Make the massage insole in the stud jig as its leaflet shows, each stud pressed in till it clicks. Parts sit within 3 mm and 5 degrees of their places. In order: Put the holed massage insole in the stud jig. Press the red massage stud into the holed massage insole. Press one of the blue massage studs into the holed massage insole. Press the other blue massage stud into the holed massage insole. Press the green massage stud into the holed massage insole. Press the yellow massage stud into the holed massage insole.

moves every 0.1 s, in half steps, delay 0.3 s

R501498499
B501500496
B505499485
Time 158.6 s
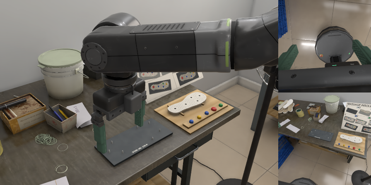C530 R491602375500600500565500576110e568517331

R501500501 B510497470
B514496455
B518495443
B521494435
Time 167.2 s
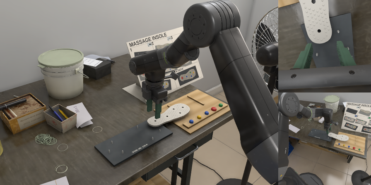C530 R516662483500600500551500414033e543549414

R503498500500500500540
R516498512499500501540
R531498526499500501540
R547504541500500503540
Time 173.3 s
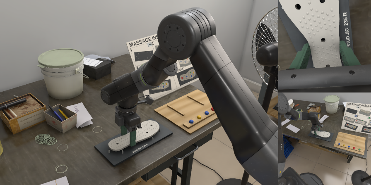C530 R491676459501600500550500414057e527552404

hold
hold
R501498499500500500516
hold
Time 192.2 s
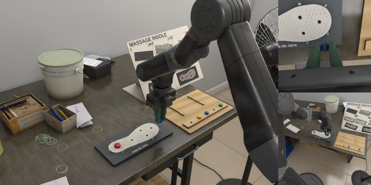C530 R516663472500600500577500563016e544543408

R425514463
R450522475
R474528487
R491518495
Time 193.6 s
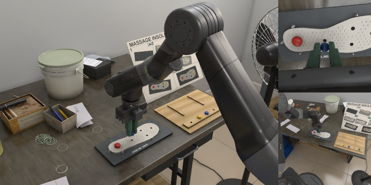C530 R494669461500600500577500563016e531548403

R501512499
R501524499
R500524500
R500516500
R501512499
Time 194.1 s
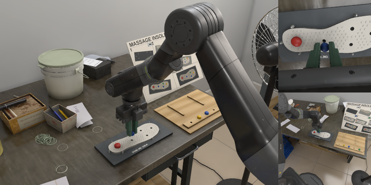C530 R494671461500600500577500563016e530550404

R501508499
R501506499
R501508499
R503510500
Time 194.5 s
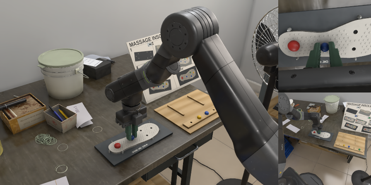C530 R494675462500600500577500563016e529551405

R503510500
R503516500
R501520499
hold
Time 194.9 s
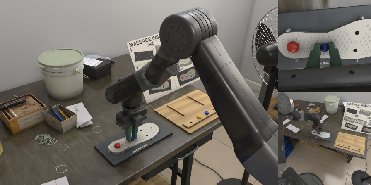C530 R494676461500600500577500563016e529552406

hold
R503510500
R503502500
hold
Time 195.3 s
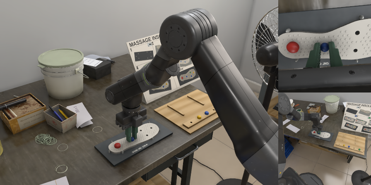C530 R494676461500600500577500563016e528552406

R503500500
hold
hold
R503500500500500500513
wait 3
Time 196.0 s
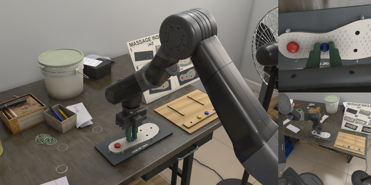C530 R494676461500600500577500563016e529552406

R501484499
R501462499
R517444508
R545438522
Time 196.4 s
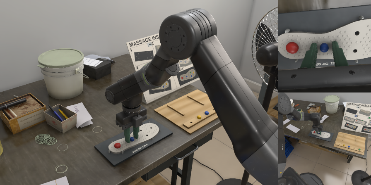C530 R494676462500600500577500563029e529552405

R572452537
R589476545
R597494552
R598500553
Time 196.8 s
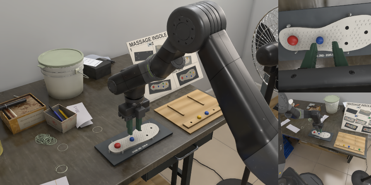C530 R500665465500600500577500563029e537545405

R600500552
R600498552
R601498553
R600498552
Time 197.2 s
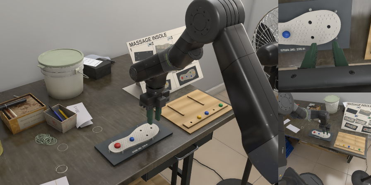C530 R521664476499600500577501563029e547544412

R600500552
R598500553
R598500553
R598500550
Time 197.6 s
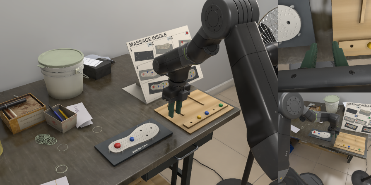C530 R542664488499600500577501563029e558546419

R595508547
R588516546
R568524536
R539532520
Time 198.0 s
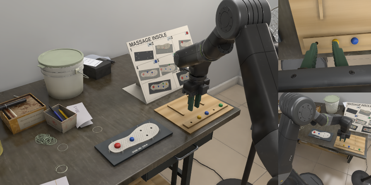C530 R563664499499600499577501564029e568550427

R513528507
R503514500
hold
hold
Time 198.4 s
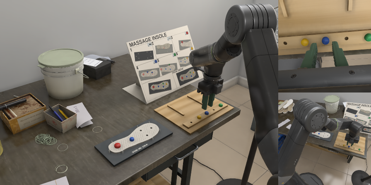C530 R575670506499600499577501564029e573556433

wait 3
R497498497
R496498496
hold
hold
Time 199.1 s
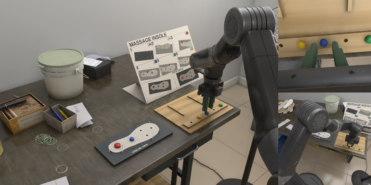C530 R576671506500600500577500563029e573556433

hold
R500510497
R500522497
R500524497
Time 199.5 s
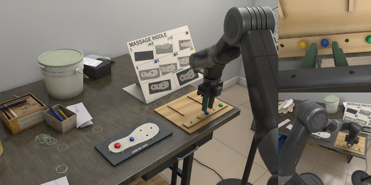C530 R575671506500600500577500563029e572556433

R500516497
R500508497
hold
hold
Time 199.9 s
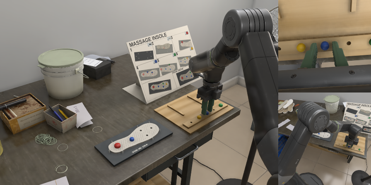C530 R575676506500600500577500563029e572558434

R501498499500500500471
hold
hold
hold
hold
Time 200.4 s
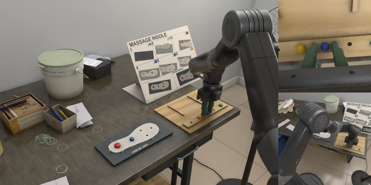C530 R575676506500600500577500563029e572558434

hold
R499492499
R499480499
R496462496
R487442491
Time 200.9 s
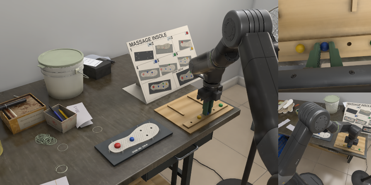C530 R575676506500600500577500563016e572558434

R464442477
R432458461
R410478450
R402490444
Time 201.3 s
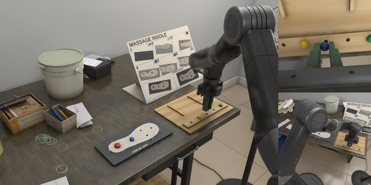C530 R573667505500600500577500563016e571552429

R402498444
R403500443500500500500
R402498444
R400498443
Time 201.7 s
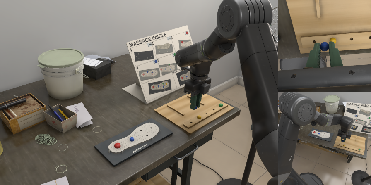C530 R554663494500600500577500563016e561546421

R403500443
R403500443
R406504445
R410510450
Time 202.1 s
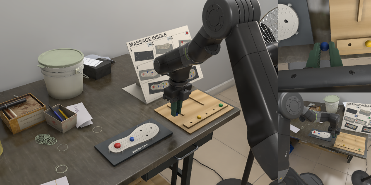C530 R533663482501600500577500563016e550544413

R431520460
R458526475
R481524488
R494512495
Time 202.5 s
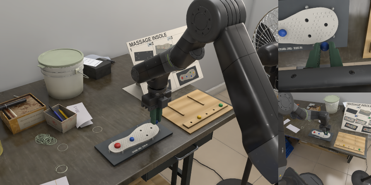C530 R513665471501600500577499563016e541545408

hold
hold
hold
hold
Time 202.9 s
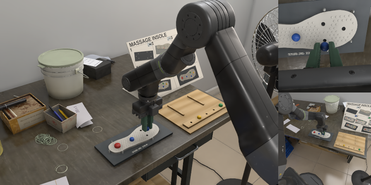C530 R509669468500600500577500563016e538547408

hold
R504498501
hold
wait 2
R501512499
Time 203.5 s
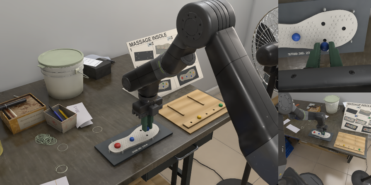C530 R509669469500600500577500563016e538546408

R500524497
R500524497
R501518499
R501512499
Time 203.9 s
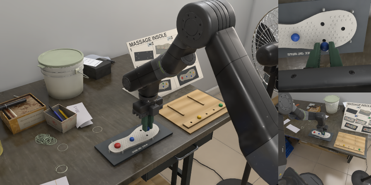C530 R509671469500600500577500563016e538548409

R501508499
R501506499
R501508499
R501510499
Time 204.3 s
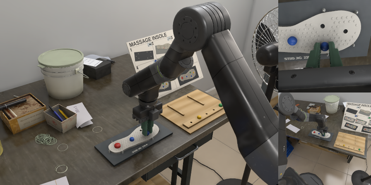C530 R509675468500600500577500563016e537550410

R501510499
R501516499
R501520499
hold
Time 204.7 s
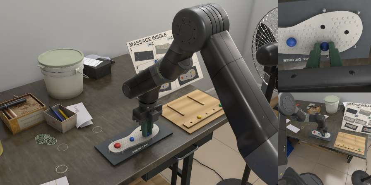C530 R509676468500600500577500563016e536550411

hold
R501510499
R501502499
R501500499
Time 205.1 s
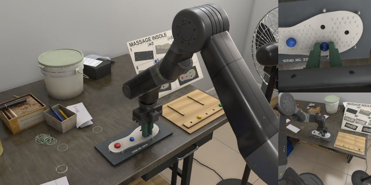C530 R509676468500600500577500563016e536550411

hold
hold
R501500499500500500513
hold
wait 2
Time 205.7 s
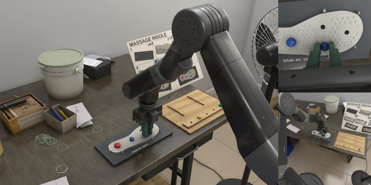C530 R509676468500600500577500563016e536550411

R503486500
R503462500
R514444508
R539438523
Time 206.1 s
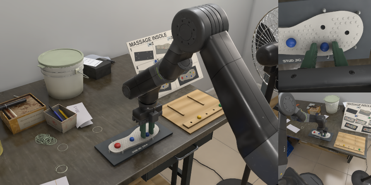C530 R509676468500600500577500563029e536550410

R564452537
R582476549
R591494555
R595500556
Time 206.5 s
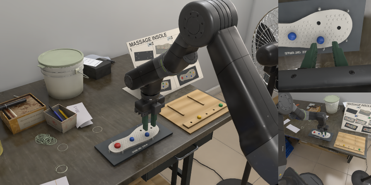C530 R514665472500600500577500563029e544544409

R594498555
R594498555
R593500556
R593500556
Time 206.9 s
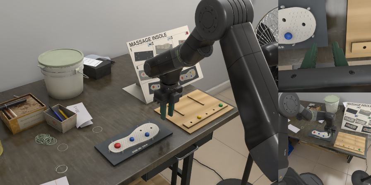C530 R534664484500600500577500563029e553545416

R593498556
R594498555
R594498555
R593498553
